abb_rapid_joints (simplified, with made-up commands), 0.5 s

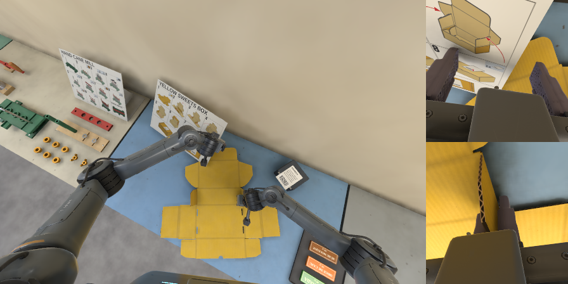R joints 13 35 -63 94 -49 -52 106, 264 -142 25, 2 7 -100, 7 -100 -7, 8. L joints 40 21 -66 87 -48 -60 88, 519 32 180, 45 -8 -89, -39 -91 -12, 94. Torso joints 717. Base. Camera 215 6 945, 36 4 -93, 10 -99 0
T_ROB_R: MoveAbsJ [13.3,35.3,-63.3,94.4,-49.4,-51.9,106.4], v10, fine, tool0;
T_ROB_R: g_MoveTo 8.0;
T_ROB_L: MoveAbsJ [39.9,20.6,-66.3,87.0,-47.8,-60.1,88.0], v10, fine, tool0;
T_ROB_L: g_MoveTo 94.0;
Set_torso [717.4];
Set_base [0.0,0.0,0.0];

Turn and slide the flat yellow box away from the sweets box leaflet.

T_ROB_R: MoveAbsJ [12.7,36.2,-63.8,95.3,-46.6,-51.6,105.7], v10, fine, tool0;
T_ROB_R: g_MoveTo 0.0;
T_ROB_L: MoveAbsJ [40.1,20.6,-66.2,86.2,-47.7,-58.1,87.0], v10, fine, tool0;
T_ROB_L: g_MoveTo 93.9;
Set_base [0.1,0.0,0.0];
